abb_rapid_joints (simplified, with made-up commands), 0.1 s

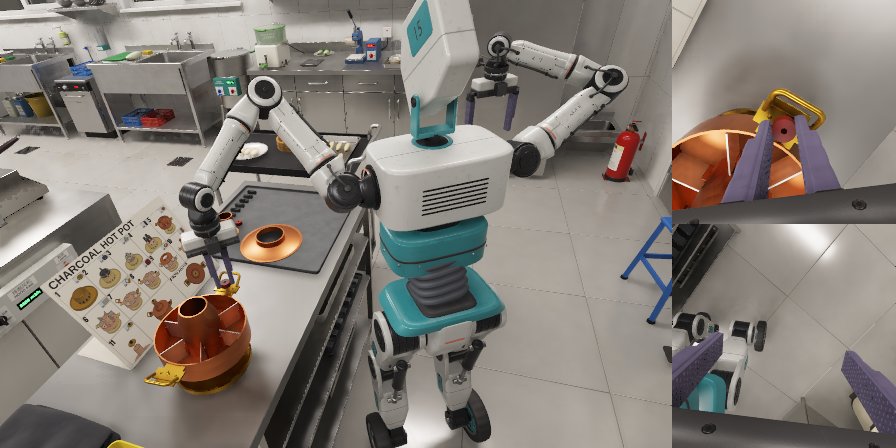R joints -16 115 54 118 -50 106 -131, 299 -309 329, 0 0 -100, 0 -100 0, 128. L joints 140 24 83 118 53 58 -124, 55 584 155, 0 0 -100, 17 -99 0, 24. Torso joints 377. Base. Camera -797 431 859, 81 -15 -57, -24 -97 -8
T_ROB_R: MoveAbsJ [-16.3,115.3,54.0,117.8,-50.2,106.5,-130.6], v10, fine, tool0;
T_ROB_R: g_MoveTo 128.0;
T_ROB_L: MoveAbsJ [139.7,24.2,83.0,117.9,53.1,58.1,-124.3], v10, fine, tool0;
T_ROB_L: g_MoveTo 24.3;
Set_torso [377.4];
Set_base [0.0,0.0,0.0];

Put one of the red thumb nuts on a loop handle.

T_ROB_L: MoveAbsJ [144.7,23.5,83.8,117.9,48.2,54.4,-141.3], v200, fine, tool0;
T_ROB_L: g_MoveTo 34.3;
